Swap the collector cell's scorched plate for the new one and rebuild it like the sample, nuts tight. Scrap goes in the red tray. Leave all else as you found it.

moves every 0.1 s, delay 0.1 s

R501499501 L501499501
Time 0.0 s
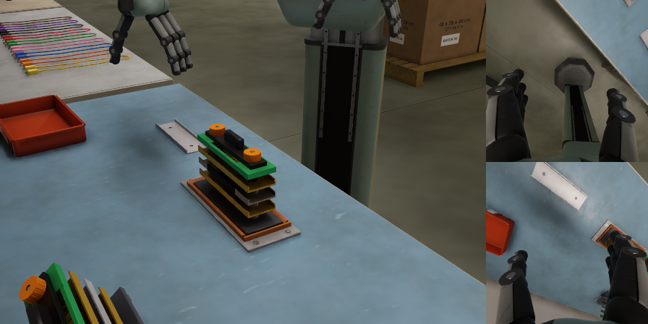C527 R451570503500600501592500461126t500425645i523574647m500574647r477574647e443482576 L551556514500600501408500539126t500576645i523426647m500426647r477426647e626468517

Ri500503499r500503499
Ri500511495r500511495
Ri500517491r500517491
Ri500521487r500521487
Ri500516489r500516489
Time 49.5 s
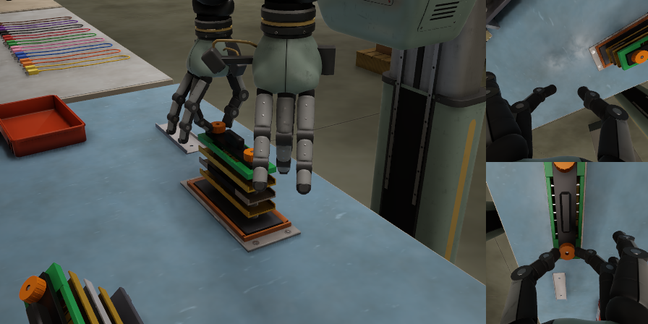C527 R485587469500600500415500447019t500481645i523577645m500518646r477577645e482458523 L509571402500600500511500599034t500527645i523397629m500475647r477400632e578475387

hold
Rt500499500
R500499501m500500499
R500499501500502500500t500497500m500502500
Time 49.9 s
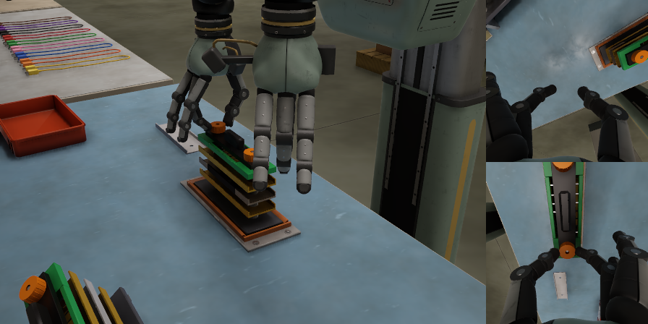C527 R485587469500600500414500448023t500479645i523577645m500520647r477577645e482458523 L509571402500600500511500599034t500527645i523397629m500475647r477400632e578475387

R500499501500510500500t500494500i500508496m500505500r500508496
R500498501500521500500t500495499i500516491r500516491
R500495502500537500500i500517490m500503500r500517490
R501492502500551500500t500499500i500516490r500516490
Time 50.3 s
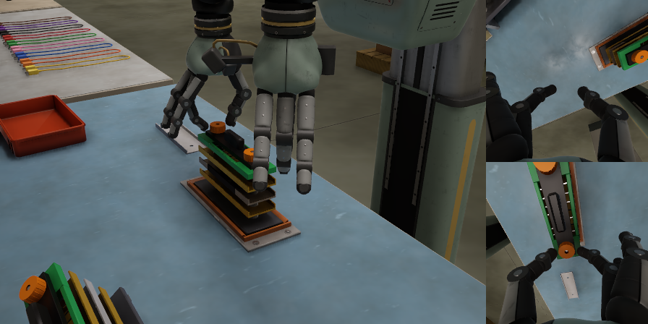C527 R485586469500600500405500469032t500474645i523588640m500524647r477588640e481459524 L509571402500600500511500599034t500527645i523397629m500475647r477400632e578475387

R501491502500558499500i500510493r500510493
R501493502500559499500i500507494r500507494
R501497501500558500500e488509504
R501499501500558500500
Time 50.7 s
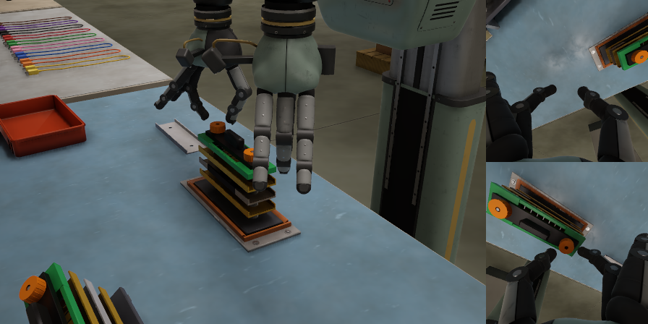C527 R485583469500600500414500552033t500474645i523600631m500525647r477600631e474462528 L509571402500600500511500599034t500527645i523397629m500475647r477400632e578475387

R501499501500558499500
R500499501500559499500i500502498r500502498e488512503
R500499502500559500500
R501500502500558500500i500502498r500502498
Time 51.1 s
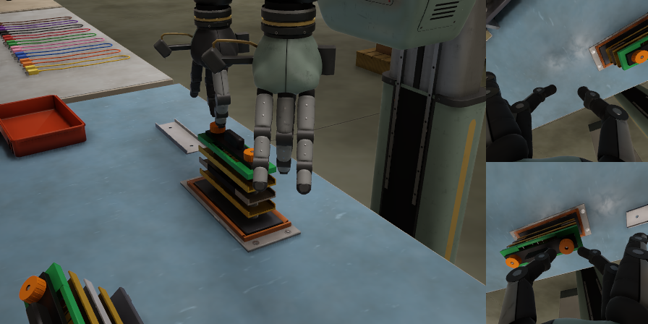C527 R485583469500600500486500599033t500474645i523597634m500525647r477597634e469467530 L509571402500600500511500599034t500527645i523397629m500475647r477400632e578475387

R501500501500557499500
R501500501500558499500e492512500
R500501501500558500500
R501503501500558500500
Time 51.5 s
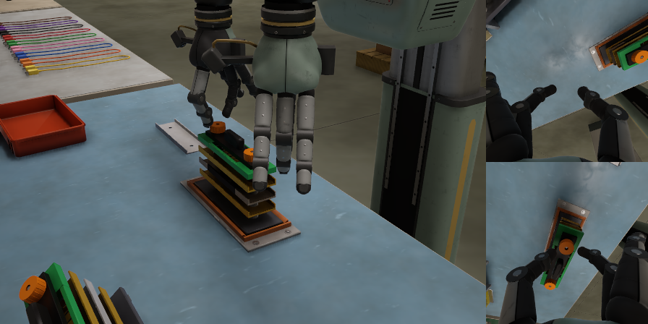C527 R485584469500600500567500574033t500474645i523596635m500525647r477596635e465472531 L509571402500600500511500599034t500527645i523397629m500475647r477400632e578475387

R501506502500558499500
R500507502500559499500e492517498
R500506501500558499500e493515498
R501505501500555499500e494515498
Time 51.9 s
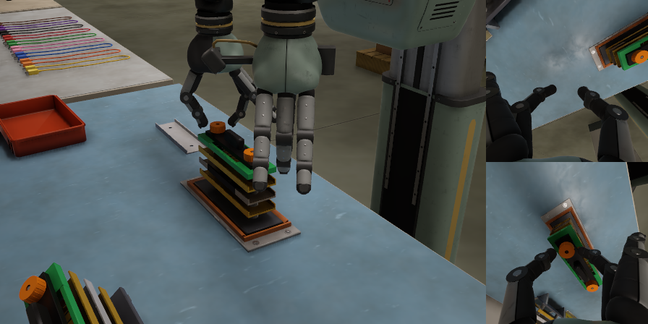C527 R485586469500600500600500495033t500474645i523596635m500525647r477596635e460479531 L509571402500600500511500599034t500527645i523397629m500475647r477400632e578475387

R501503501500534500500
R500501502500512500500
R500499501
hold
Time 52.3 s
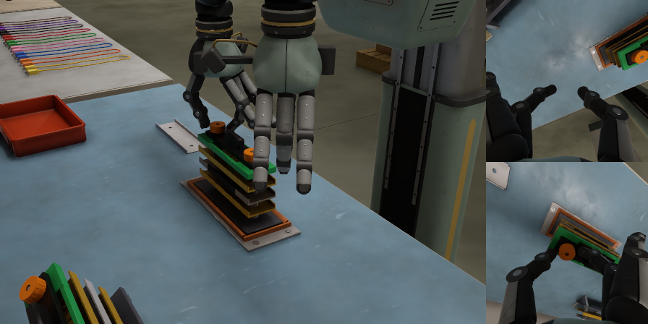C527 R485588469500600500589500455033t500474645i523596635m500525647r477596635e459483531 L509571402500600500511500599034t500527645i523397629m500475647r477400632e578475387

Rt500502500i500507494m500498500r500507494
Rt500505500m500495500
R501499501500499500500t500505500
Rt500505500m500495500
Rt500503500m500495500
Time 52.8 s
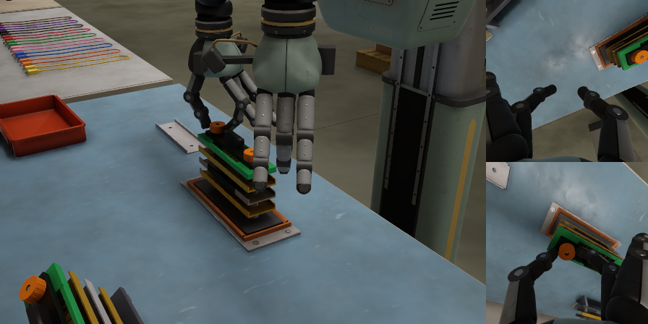C527 R485588468500600500590500456026t500477645i523600632m500521647r477600632e459483531 L509571402500600500511500599034t500527645i523397629m500475647r477400632e578475387

R500499502t500500499m500495500
R500499502500499500500t500504498m500495498
R500499502500493500500t500511496i500499501m500486494r500499501
R500499501500483500500t500515495i500496504m500479491r500496504
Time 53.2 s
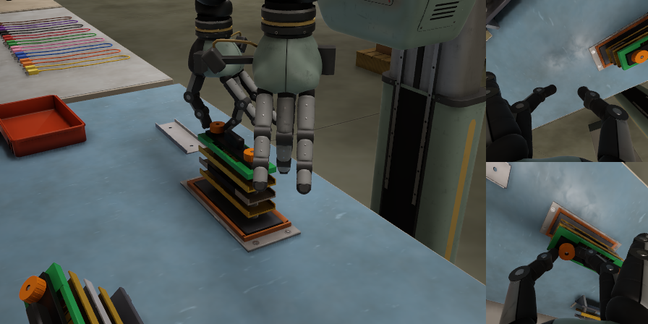C527 R485588468500600500591500458023t500478645i523601631m500519647r477601631e459483531 L509571402500600500511500599034t500527645i523397629m500475647r477400632e578475387

R501499502500466501500t500512496i500493506m500484493r500493506
R501498502500449501500i500493506m500483493r500493506
R501498502500442501500t500512496i500494505m500482493r500494505e508486498
R501498502500441500500t500514495i500495504m500480492r500495504
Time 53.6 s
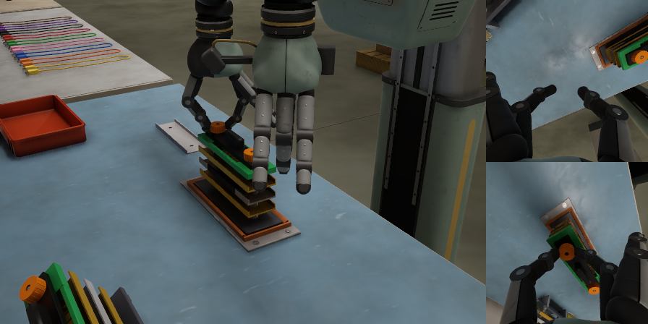C527 R485588469500600500599500515020t500480644i523594637m500518646r477594637e460481530 L509571402500600500511500599034t500527645i523397629m500475647r477400632e578475387

R501498502500441500500t500515494m500478490e509486498
R500499502499441500500t500516494m500477490
R500499502499440501500i500499501r500499501
R500499502500440501500e511487495
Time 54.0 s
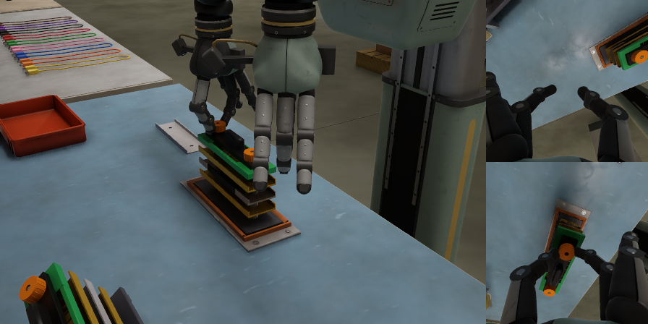C527 R485587469500600500550500587020t500480644i523589640m500517646r477589640e464475529 L509571402500600500511500599034t500527645i523397629m500475647r477400632e578475387

R500499501500442501500
R500500501500441500500
R500500502500442500500e512488496
R500499502499441501500
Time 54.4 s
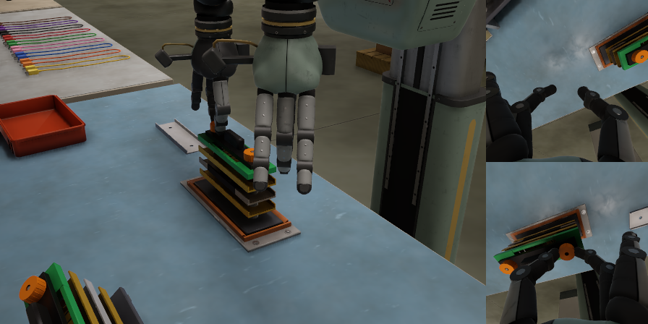C527 R485587469500600500464500593020t500480644i523589640m500517646r477589640e469469528 L509571402500600500511500599034t500527645i523397629m500475647r477400632e578475387

R501498502499441501500
R501499501500441500500e514489493
R500499501500441500500
R500498502500440501500
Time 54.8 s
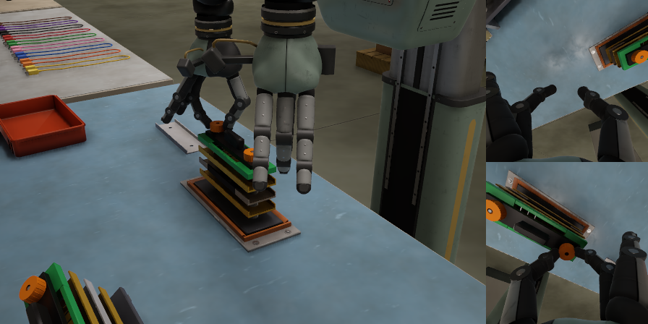C527 R485587469500600500405500531020t500480644i523589640m500517646r477589640e475463526 L509571402500600500511500599034t500527645i523397629m500475647r477400632e578475387

R500498502500441501500
R500498501500446500500
R500498501499466500500
hold
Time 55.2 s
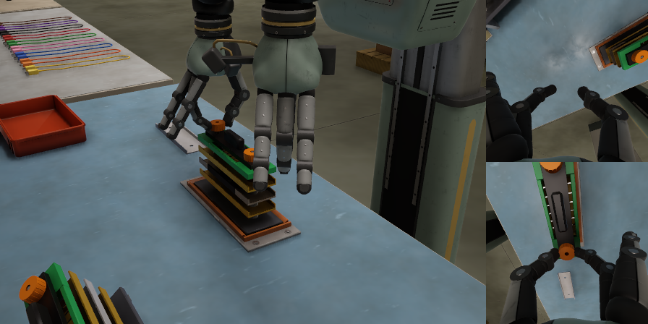C527 R485587469500600500413500451020t500480644i523589640m500517646r477589640e481459523 L509571402500600500511500599034t500527645i523397629m500475647r477400632e578475387

R500499502500498500500
hold
hold
R501489501e505493503
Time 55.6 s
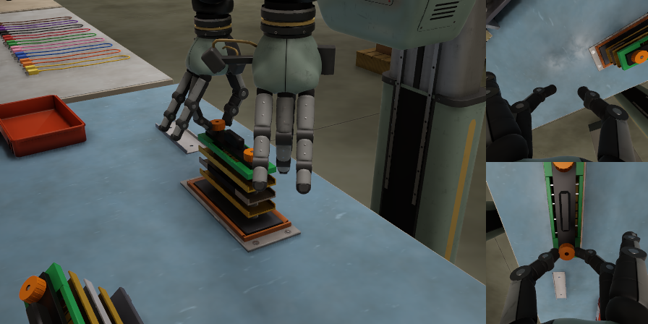C527 R485587469500600500415500447020t500480644i523589640m500517646r477589640e482458523 L509571402500600500511500599034t500527645i523397629m500475647r477400632e578475387

R499478502500501500500
R492475507500506500500
R483480513500511500500
R469488519500519500500
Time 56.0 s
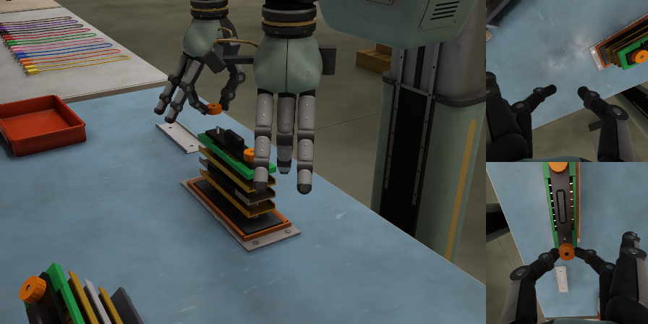C527 R482579470500600500412500452020t500480644i523589640m500517646r477589640e484454527 L509571402500600500511500599034t500527645i523397629m500475647r477400632e578475387

R458496525500525500500e470510530
R453501528500528500500e458522536
R453506529500529500500e456530537
R464518523500523500500e460537526
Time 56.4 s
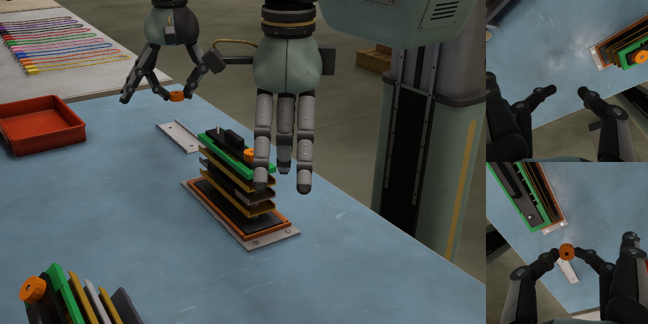C527 R464577480500600500401500488020t500480644i523589640m500517646r477589640e472457541 L509571402500600500511500599034t500527645i523397629m500475647r477400632e578475387

R475532517500516500500e464543515
R487544508500508501500e474542499
R496552503500503501500e479544490
R500554500e481545489
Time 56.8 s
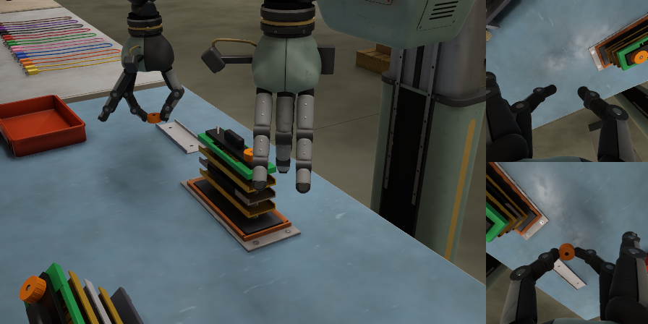C527 R454593486500600500400500509019t500480644i523589640m500517646r477589640e457474549 L509571402500600500510500599034t500527645i523397629m500475647r477400632e578475387

R501552501
R501544502
R501531501
R501520501
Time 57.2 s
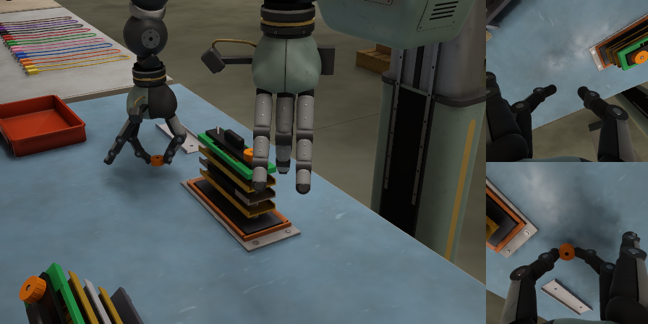C527 R455614486500600500400500509019t500480644i523589640m500517646r477589640e451491544 L509571402500600500511500599034t500527645i523397629m500475647r477400632e578475387

R501510501
R501504500
hold
hold
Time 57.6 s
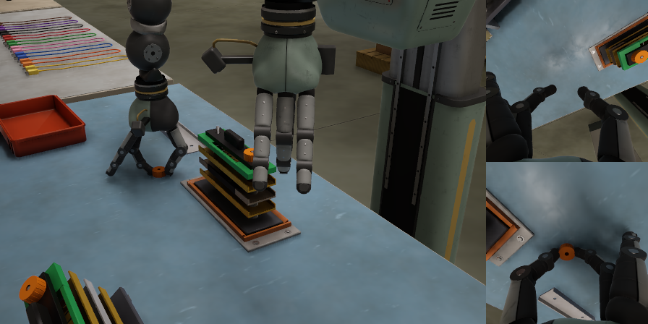C527 R455618486500600500400500509019t500480644i523589640m500517646r477589640e450495542 L509571402500600500511500599034t500527645i523397629m500475647r477400632e578475387

hold
Rt500508498m500488496
Rt500501500m500499500
Rt500499500m500501500
hold
Rt500499499m500500499
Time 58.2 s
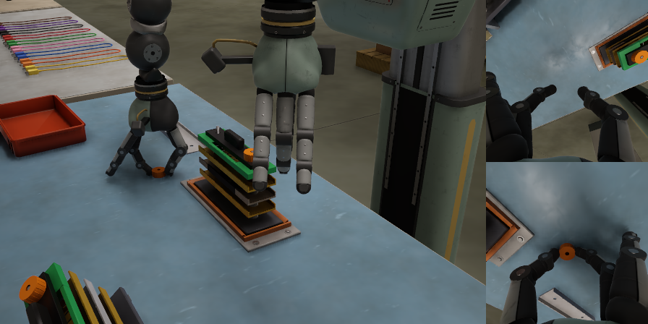C527 R455618486500600500400500509023t500479645i523589640m500520647r477589640e450495542 L509571402500600500511500599034t500527645i523397629m500475647r477400632e578475387

Rt500499500
Rt500495500i500501499m500504500r500501499
R501498502t500492500i500507495m500508500r500507495
R501489502t500493500i500508494m500507500r500510492
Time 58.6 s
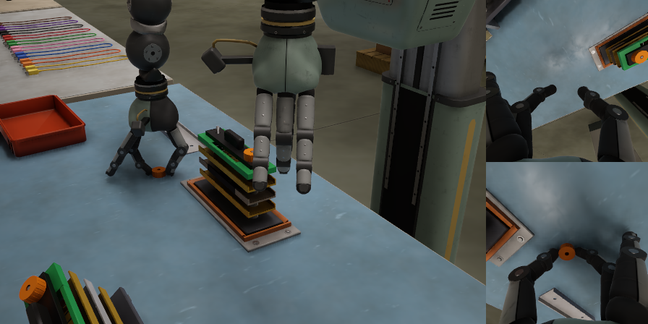C527 R455618486500600500400500509026t500477645i523589640m500521646r477589640e450495542 L509571402500600500511500599034t500527645i523397629m500475647r477400632e578475387

R500478501500501500500t500496500i500508494m500504500
R502468503500509500500t500499500i500507494r500507494
R504463507500521500500i500507494r500508493
R506465510500536499500i500506494
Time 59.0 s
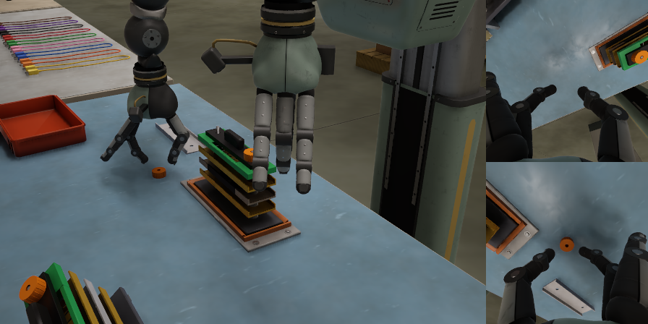C527 R455610487500600500401500514038t500471645i523596635m500527646r477595635e451490545 L509571402500600500511500599034t500527645i523397629m500475647r477400632e578475387

R508472513500547499500i500504496r500504496
R508476515500553499500i500504496r500504496e499494520
R508478515500553499500i500502498r500503498e500494518
R509477515500553499500r500502498e501494518
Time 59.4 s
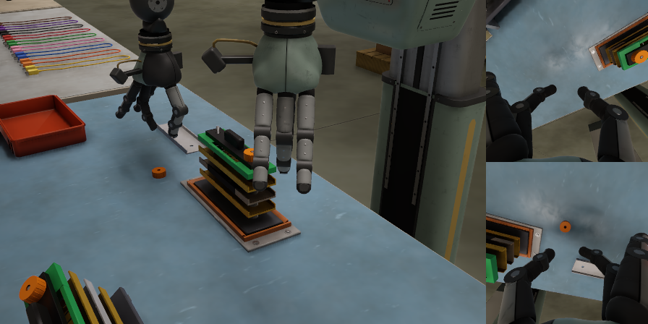C527 R458597491500600499430500572038t500471645i523598633m500527646r477599633e451486555 L509571402500600500511500599034t500527645i523397629m500475647r477400632e578475387

R509477514500553499500r500504496e501496518
R509477514500554499500i500502498r500502498
R509477515501554499500r500502498
R508478514501552499500
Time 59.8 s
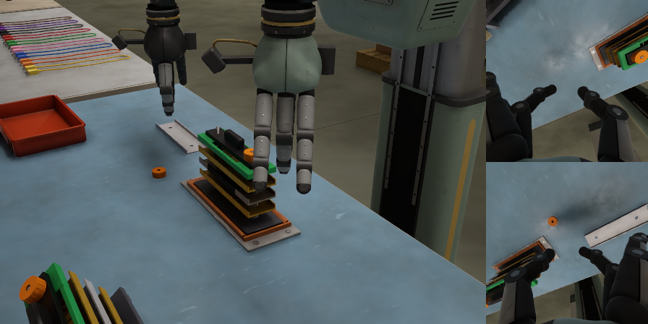C527 R462587497500600499504501600038t500471645i523597634m500527646r477602630e451483565 L509571402500600500511500599034t500527645i523397629m500475647r477400632e578475387

R508479513500550500500e503494514
R507483510500539500500e503494511
R505488508500528499500e503496506
R503494504500515499500e501499503
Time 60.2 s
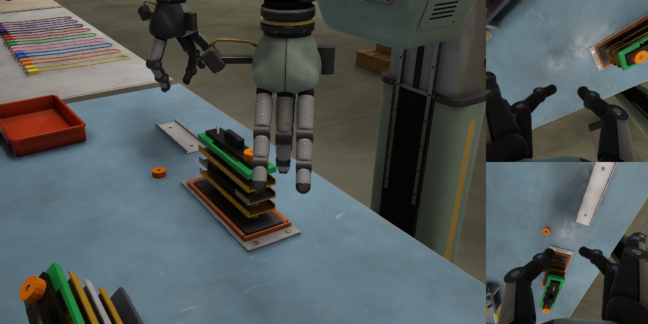C527 R464578503499600500568501573038t500471645i523596635m500527646r477602629e452481571 L509571402500600500511500599034t500527645i523397629m500475647r477400632e578475387

hold
hold
hold
L499499510500504500500
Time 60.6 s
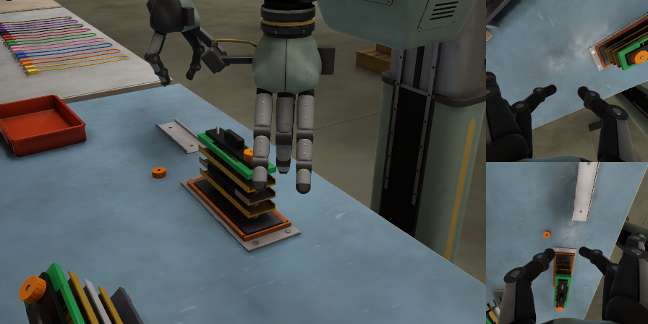C527 R465577503500600500577500564038t500471645i523596635m500527646r477602629e452481573 L509571402500600500511500599034t500527645i523397629m500475647r477400632e578475387

L496500521500510500500
L493501534500516500500
L490501543500520500500
L489501549500523500500
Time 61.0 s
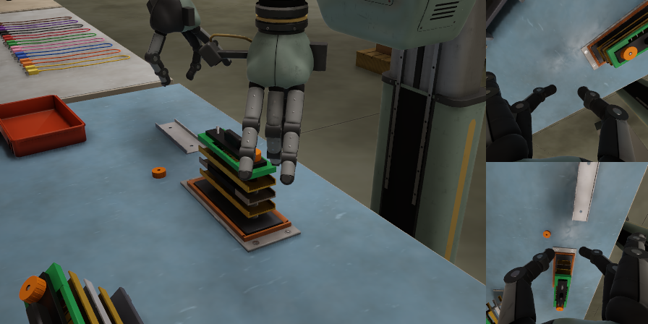C527 R465577503500600500577500564038t500471645i523596635m500527646r477602629e452481573 L507572410500600500524500597034t500527645i523397629m500475647r477400632e574474389

L489501550500524500500e468489517
L490501548500523500500e468489519
L491501546500521500500e469492519
L493500536501517500500
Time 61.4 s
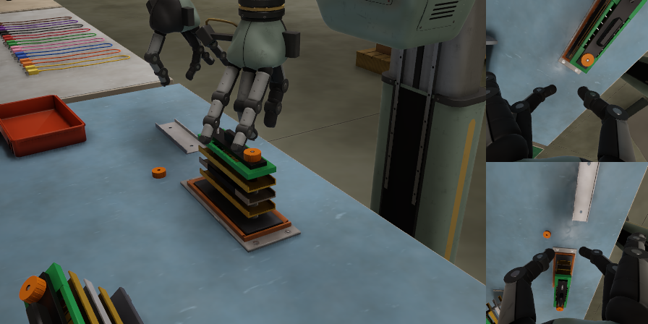C527 R465577504500600500577500564038t500471645i523596635m500527646r477602629e452481572 L502572431500600499556501583034t500527645i523397629m500475647r477400632e561469396

L496500523501511500500
L498500511501505500500
hold
L501499500
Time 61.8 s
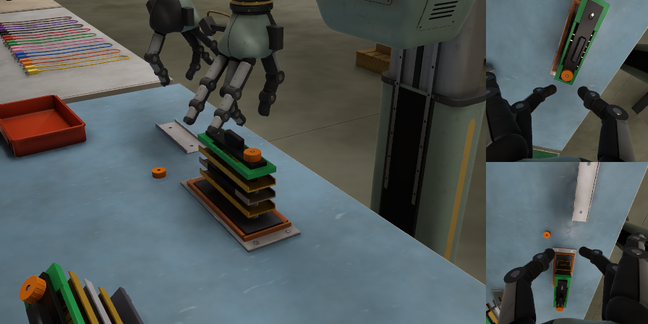C527 R465577504500600500577500564038t500471645i523596635m500527646r477602629e452481572 L500573442500600500570500571034t500527645i523397629m500475647r477400632e553468401

L502499500500500501500
hold
hold
hold
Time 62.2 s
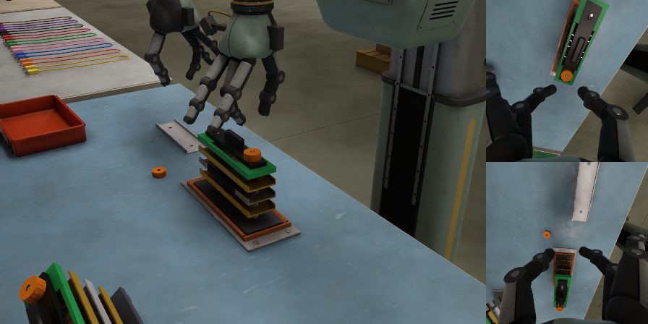C527 R465577504500600500577500564038t500471645i523596635m500527646r477602629e452481573 L500573442500600500570500571034t500527645i523397629m500475647r477400632e554468401

hold
L501500499
hold
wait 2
L501508500500505500500
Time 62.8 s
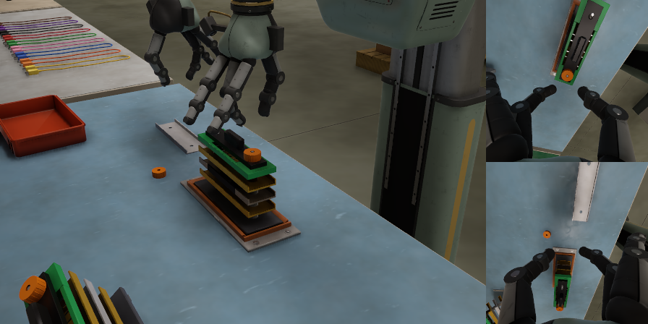C527 R465577504500600500577500564038t500471645i523596635m500527646r477602629e452481573 L500573442500600500570500571034t500527645i523397629m500475647r477400632e554468400

L501517500500510500500
L501525500500512500500
L500529500500512500500e484506506
L501525500500508500500e486501509
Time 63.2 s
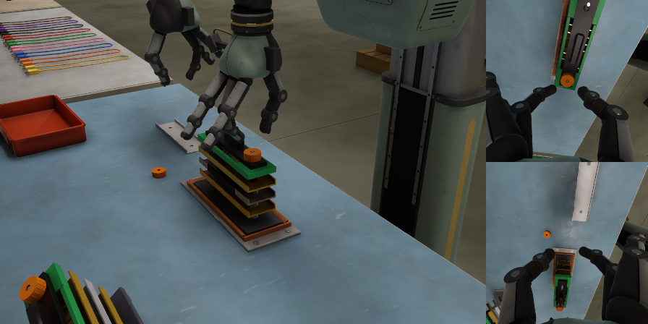C527 R465577504500600500577500564038t500471645i523596635m500527646r477603629e452481573 L500582442500600500580500561034t500527645i523397629m500475647r477400632e551472400

L501516501e491502505
L502508501
hold
hold
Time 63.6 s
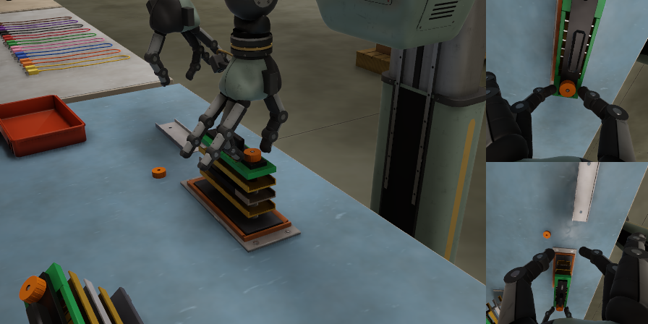C527 R465577504500600500577500564038t500471645i523596635m500527646r477602629e452481573 L500588442500600500582500557034t500527645i523397629m500475647r477400632e547472402

hold
Lt500499500m500502500
Lt500495500m500505500
L501499501
Lt500495500m500505500
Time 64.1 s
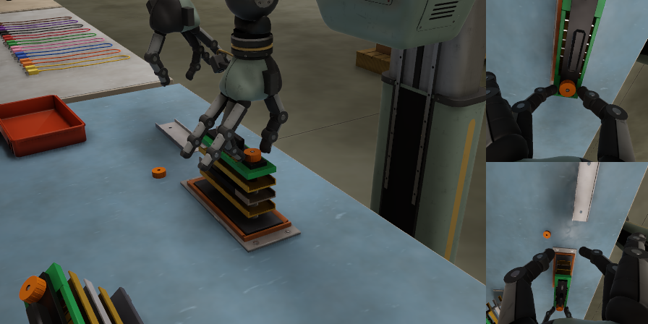C527 R465577504500600500577500564038t500471645i523596635m500527646r477602629e452481573 L500588442500600500582500557029t500524645i523397629m500478647r477400632e547472402

Lt500495500m500505500
L501499500500498500500t500501500m500502500
L501500500500492500500t500493498i500502502m500511496r500498499
L501500500500483500500t500485494i500506505m500523490r500501501
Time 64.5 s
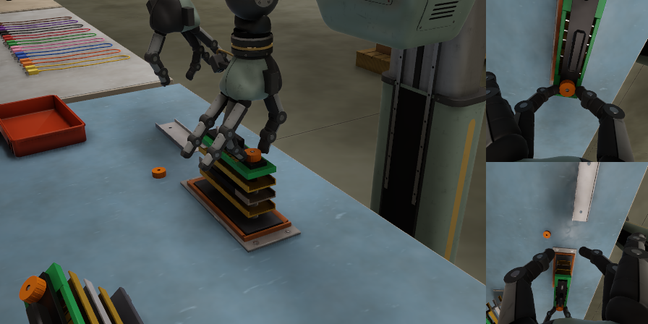C527 R465577504500600500577500564038t500471645i523596635m500527646r477602629e452481573 L500588442500600500581500559024t500522645i523397629m500481647r477400632e547472402

L501499500500467500500t500479491m500530485r500505504
L501499500500451500500i500506505r500506505
L501499500500443501500t500479491i500506505m500529485r500506505e499507496
L501499500500442501500i500506505r500506505
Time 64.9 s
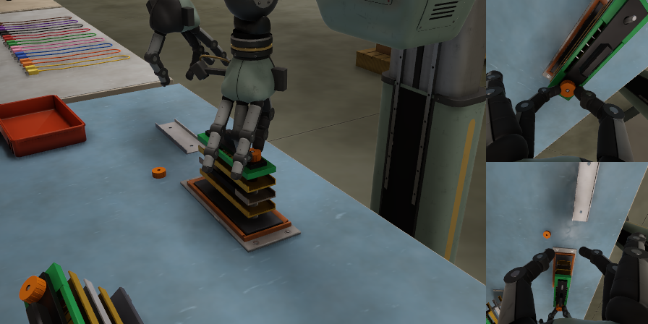C527 R465577504500600500577500564038t500471645i523596635m500527646r477602629e452481573 L500588442500600500536500593019t500520644i523404634m500483646r477404635e547475400

L501499500500442500500i500507505r500506504
L501499500500441500500t500480492
L501499500500442500500r500503502e499507497
L501499500500441501500i500502501r500504502
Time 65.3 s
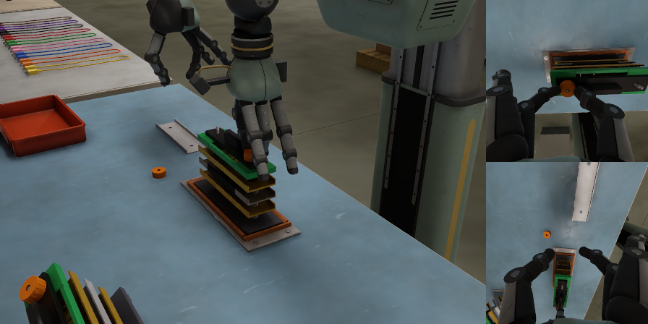C527 R465577504500600500577500564038t500471645i523596635m500527646r477602629e452480572 L500588442500600500451500587019t500520644i523411640m500483646r477411640e547479397

L501499500499443501500i500503501r500504502
L501499500500442500500
L501499500500442500500i500504502r500504502e499507497
L501499500500441500500i500506503r500505502
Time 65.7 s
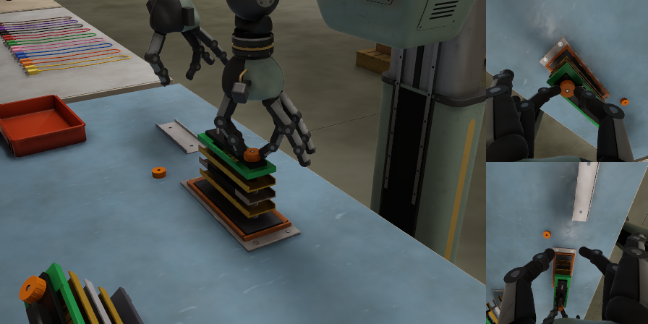C527 R465577504500600500577500564038t500471645i523596635m500527646r477603629e452481572 L500588442500600500402500519019t500520644i523414641m500483646r477415642e547482396

L501499500500441500500e499506498
L501499499500443500500i500505502r500504502
L501499499500442500500
L501499499500442501500e500506497
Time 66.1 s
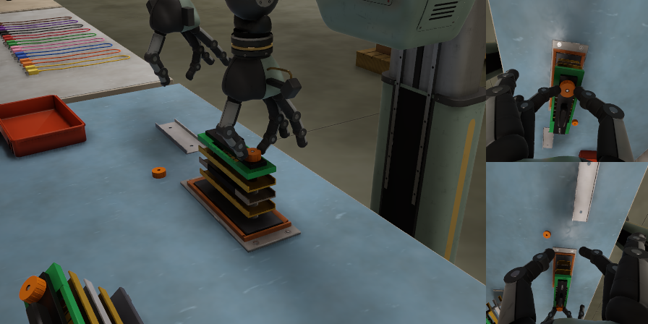C527 R465577504500600500577500564038t500471645i523596635m500527646r477603629e452481573 L500588442500600500423500437019t500519644i523421644m500483646r477420644e547485394

L502500499500441501500
L502500500500446500500
L502499500500466500500
hold
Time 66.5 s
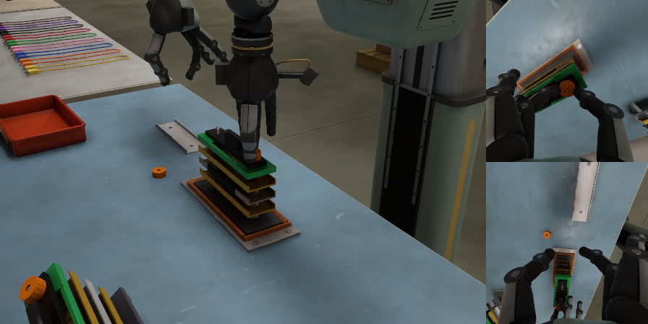C527 R465577504500600500577500564038t500471645i523596635m500527646r477602629e452481573 L500588442500600500492500400019t500519644i523422645m500483646r477421645e547488393

L502500500500498500500
hold
Lt500485494i500501500m500523490r500501500
L502499500500501500500t500495498i500501500m500508497
L502499500500502500500t500501500i500499500m500500501r500499500
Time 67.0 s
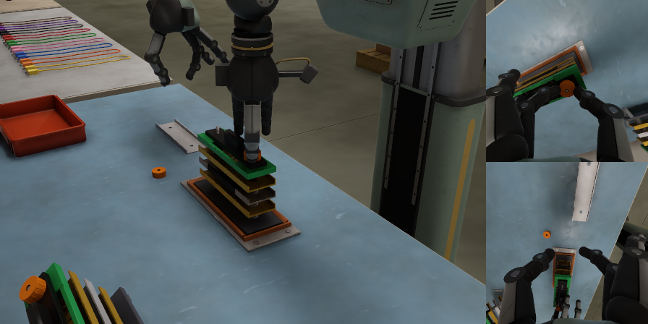C527 R465577504500600500577500564038t500471645i523596635m500527646r477602629e452481573 L500588442500600500498500400019t500519644i523422645m500483646r477422645e547489393

Li500499500m500499500r500499500
Lt500501500
L501500500t500501500m500500499
L501500500500502500500t500503500m500498500
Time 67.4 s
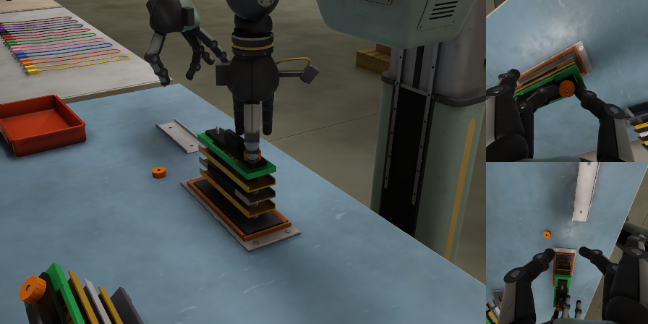C527 R465577504500600500577500564038t500471645i523596635m500527646r477602629e452481573 L500588442500600500496500400024t500521644i523421645m500480646r477421645e547489393

L501499501500510500500t500504500m500497500
L501497501500520500500t500503500e499494503
L500493501500536500500t500501500i500496498m500497500r500496498
L501491501500550500500t500501500i500487493r500487493
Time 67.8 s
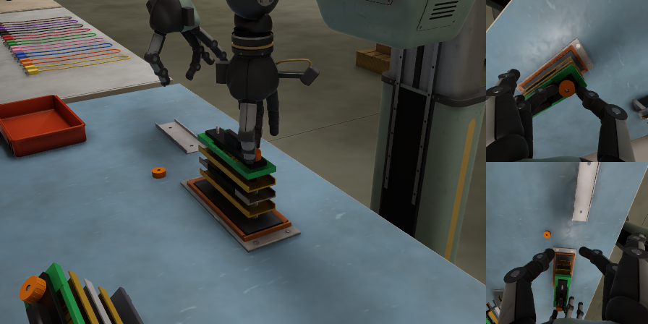C527 R465577504500600500577500564038t500471645i523596635m500527646r477602629e452481572 L500587442500600500474500403029t500524644i523421645m500477646r477421645e547488393

L501491501500557500500i500486492r500483489e502489504
L501493500499558500500t500501500i500487491r500484489e501488505
L501496500499558500500i500488491e500491505
L502499501500557499500t500501500r500493494e500493504
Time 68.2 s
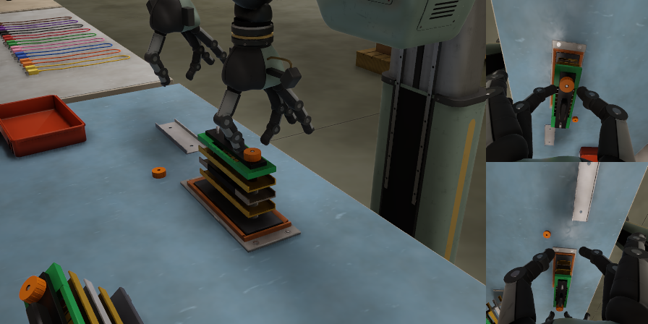C527 R465577504500600500577500564038t500471645i523596635m500527646r477603629e452480572 L500584442500600500411500455032t500525644i523406636m500476646r477404634e548483395

L501499501500558499500i500493495r500496496
L501499500500557500500r500497497
L501499500500558500500e500493504
L501499500500557500500
